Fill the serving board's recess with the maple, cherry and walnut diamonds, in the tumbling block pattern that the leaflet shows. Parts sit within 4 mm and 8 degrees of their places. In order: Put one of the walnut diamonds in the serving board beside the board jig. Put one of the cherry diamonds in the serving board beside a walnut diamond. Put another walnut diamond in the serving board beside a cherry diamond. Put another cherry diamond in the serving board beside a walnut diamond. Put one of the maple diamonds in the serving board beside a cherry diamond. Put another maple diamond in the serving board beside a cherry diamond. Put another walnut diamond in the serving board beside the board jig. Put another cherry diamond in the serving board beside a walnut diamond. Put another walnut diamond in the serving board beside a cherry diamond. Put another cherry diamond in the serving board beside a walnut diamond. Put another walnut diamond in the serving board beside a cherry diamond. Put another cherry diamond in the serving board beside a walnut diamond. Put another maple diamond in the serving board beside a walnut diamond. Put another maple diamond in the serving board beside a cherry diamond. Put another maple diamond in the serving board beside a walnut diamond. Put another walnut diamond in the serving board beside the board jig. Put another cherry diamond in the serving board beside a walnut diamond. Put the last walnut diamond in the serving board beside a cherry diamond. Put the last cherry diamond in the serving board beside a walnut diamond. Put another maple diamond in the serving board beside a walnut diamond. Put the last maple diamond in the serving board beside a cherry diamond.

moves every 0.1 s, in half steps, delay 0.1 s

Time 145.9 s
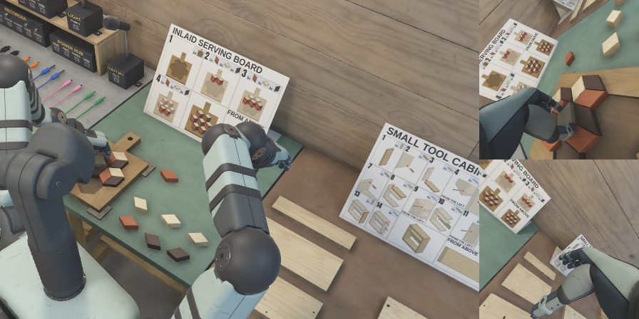C547 R534705429500600500567500574080t513490603i518589604m503590605r489590602e519653342 L427778495500600500412500453018t512482605i513440605m506462553r491464547e401671451

Li500499500
Lt500505500i500495500
Lm500501504r500501504
Lt500503500i500497500m500500505r500502505
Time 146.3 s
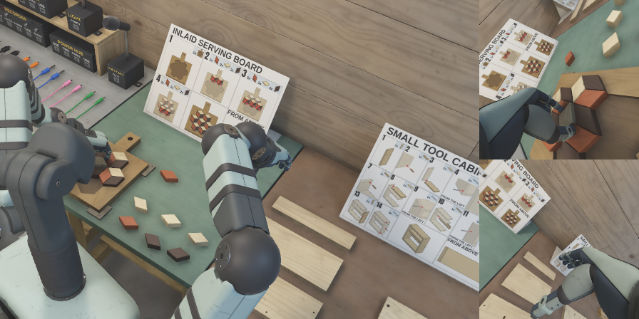C547 R534705429500600500567500574080t513490603i518589604m503590605r489590602e519653342 L427778495500600500412500453022t512484605i513438605m506462553r491464547e401671451

Lm500500505r500502506
Lm500500505r500501504
Lm500501504r500500503
Lm500501504
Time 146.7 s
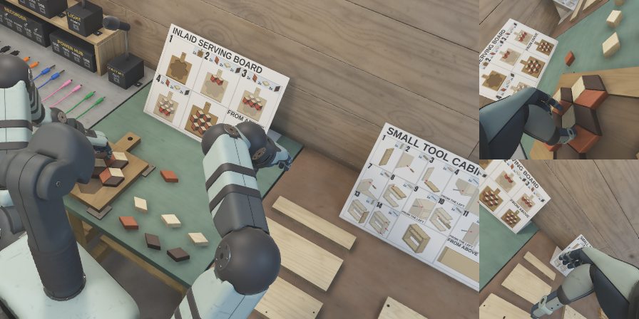C547 R534705429500600500567500574080t513490603i518589604m503590605r489590602e519653342 L427778495500600500412500453024t512486605i513436605m506463559r491466554e401671451

hold
Lr500500501
L500492497
L500478497
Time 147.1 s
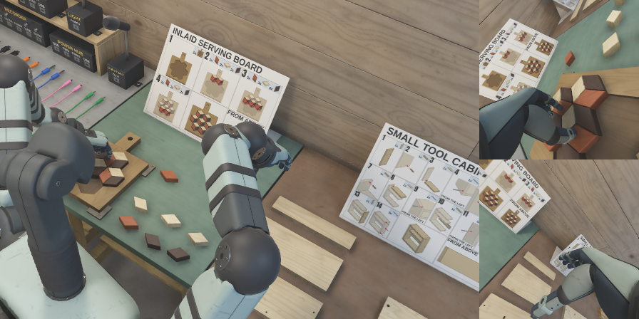C547 R534705429500600500567500574080t513490603i518589604m503590605r489590602e519653342 L427778495500600500412500453024t512486605i513436605m505464562r491466555e402671451

L500462497
L501446496
L501444496
L500454497
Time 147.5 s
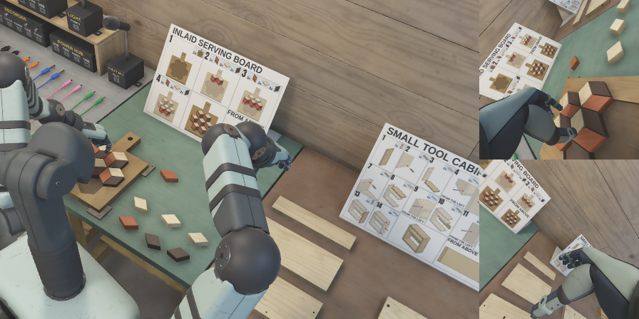C547 R534705429500600500567500574080t513490603i518589604m503590605r489590602e519653342 L428768495500600500412500453024t512486605i513436605m505463562r491466555e402665445

L498472499
L498486499
hold
hold
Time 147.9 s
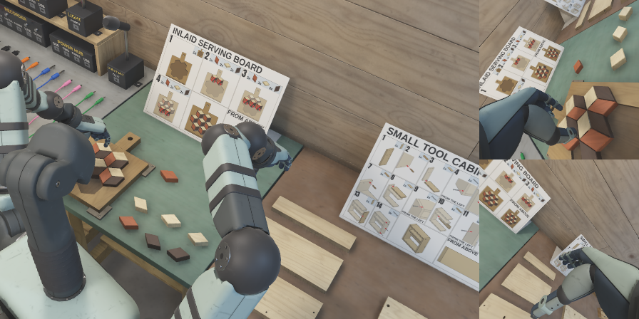C547 R534705429500600500567500574080t513490603i518589604m503590605r489590602e519653342 L427765495500600500412500453024t512486605i513436605m505463562r491466555e402663443

hold
B497500505
B489501519
L498498496 B479501537
B471501550
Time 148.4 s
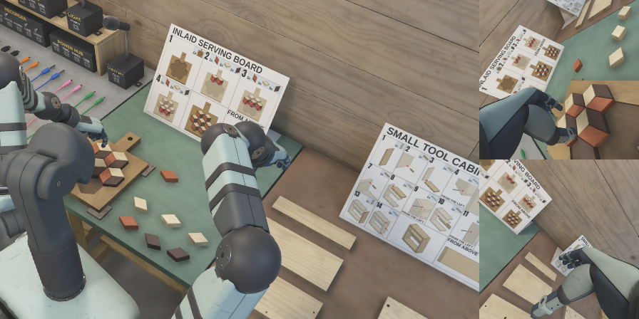C547 R530705431499600500564501576080t513490603i518589604m503590605r489590602e516653343 L421765493500600499413499450024t512486605i513436605m505463562r491466555e394663438

B469501553
B474502545
B484501528
hold
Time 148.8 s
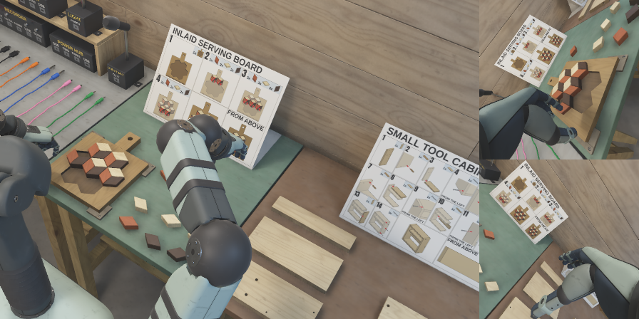C547 R507704432501600500553499585080t513490603i518589604m503590605r489590602e508653346 L390764479501600500421501438024t512486605i513436605m505463562r491466555e375663424

hold
hold
hold
hold
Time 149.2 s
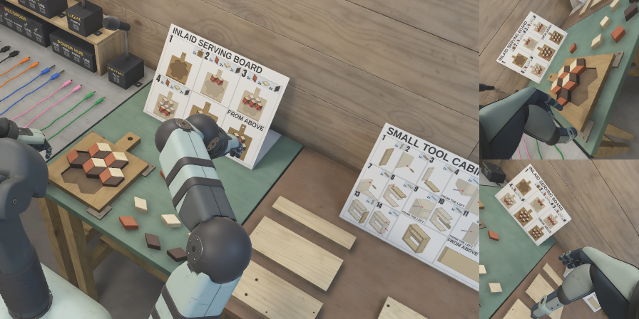C547 R509706435499600499553501585080t513490603i518589604m503590605r489590602e508654346 L392765480500600499422499438024t512486605i513436605m505463562r491466555e376663424

hold
hold
hold
hold
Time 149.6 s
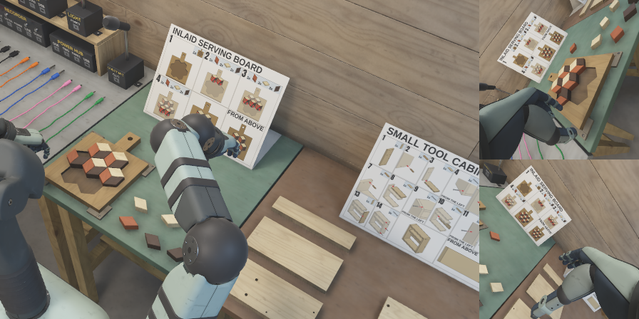C547 R507705434500600500553500585080t513490603i518589604m503590605r489590602e508653346 L390764479500600500422500438024t512486605i513436605m505463562r491466555e375663424

hold
hold
Le487502497
Le474502491
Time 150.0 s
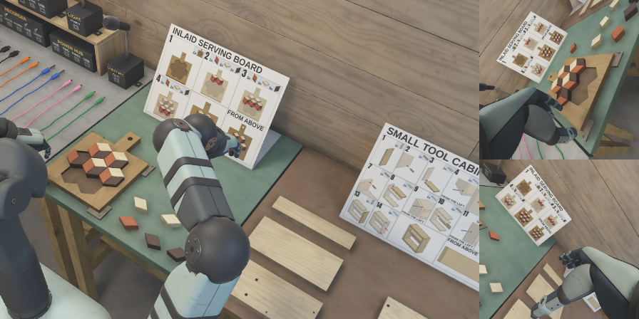C547 R508705434500600500553500585080t513490603i518589604m503590605r489590602e508653346 L391765480500600500422500438024t512486605i513436605m505463562r491466555e374663424

Le468502489
R503484497 L514500493500496500500
R501464496 L533502489500490500500e531492503
R501438496 L558504481500482500500e561484505
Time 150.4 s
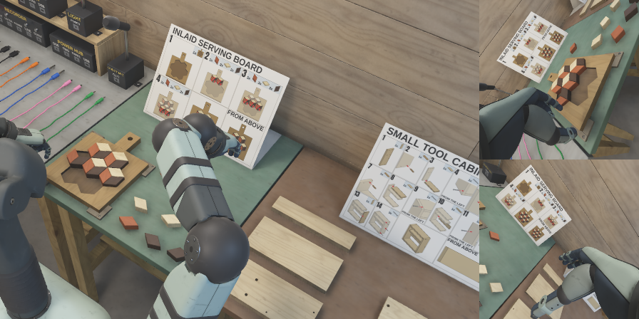C547 R508703434500600500553500585080t513490603i518589604m503590605r489590602e507653345 L392765479500600500423500436024t512486605i513436605m505463562r491466555e373662422

R503418497 L582504474500476500500
R501420496 L594506469500470500500
R498440496 L598508467500468500500
R498466496 L601510467500468500500
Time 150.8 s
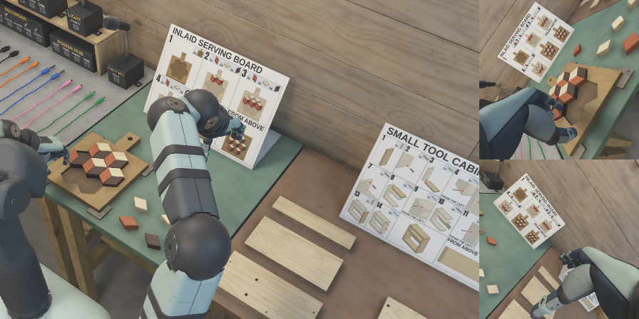C547 R508688434500600500553500585080t513490603i518589604m503590605r489590602e499651346 L409766474500600500436500423024t512486605i513436605m505463562r491466555e390658421

L602510468500468500500
R503498497 L604510467500468500500
L602510466500468500500e624508458
R501498496 L601510467501468498500e615514450
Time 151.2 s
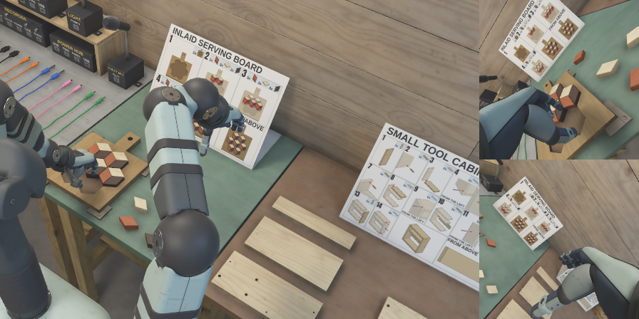C547 R508685434500600500553500585080t513490603i518589604m503590605r489590602e497650346 L431768467499600500456499410024t512486605i513436605m505463562r491466555e416658414

L599508469501468498500e594518453
L599510469498468499500e570520467
L599510469498468499500e548524486
L601510470500468500500e541528501
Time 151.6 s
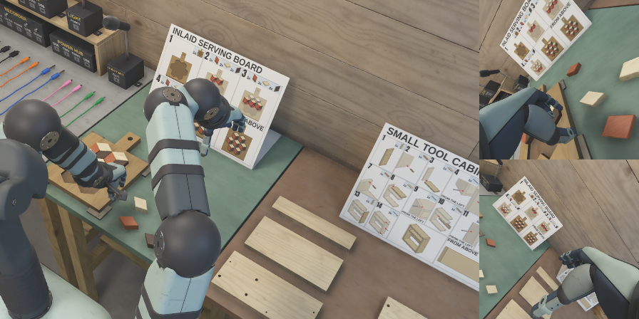C547 R508685433500600500553500585080t513490603i518589604m503590605r489590602e497650346 L452771461500600500477500403024t512486605i513436605m505463562r491466555e431662406

L603508471500468500500e539536512
L598508470501468498500e540544521
L593508471501470498500e542550522
L575506476500476500500e537548521
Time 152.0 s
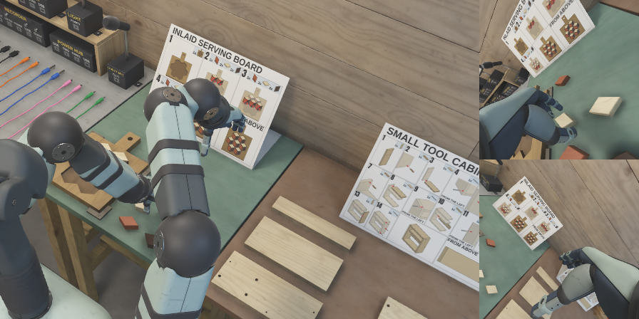C547 R508685434500600500553500585080t513490603i518589604m503590605r489590602e497650346 L473772454500600500501500400024t512486605i513436605m505463562r491466555e439670409

L551504483500484500500e528540516
L526502491502492501500e516524509
hold
L498498499
